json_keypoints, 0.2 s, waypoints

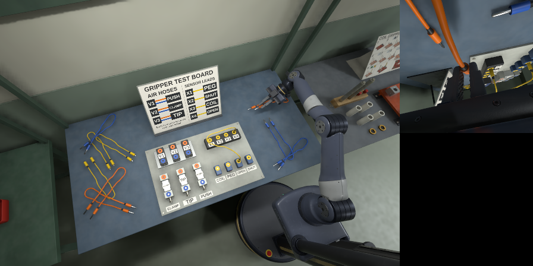R 673 26 89, -11 72 -69, -99 -16 -1, 12. Base. Camera 241 605 1086, 35 -16 -92, -34 -94 3
{"arm": {"points": [685.9, -60.6, 171.2, 688.4, 28.2, 88.9, 656.6, 23.1, 88.7]}, "base": [0.0, 0.0, 0.000]}

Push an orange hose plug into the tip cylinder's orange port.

{"arm": {"points": [692.2, -39.9, 218.5, 680.7, 29.4, 120.7, 661.4, 23.0, 120.6]}, "base": [0.1, 0.0, 0.000]}
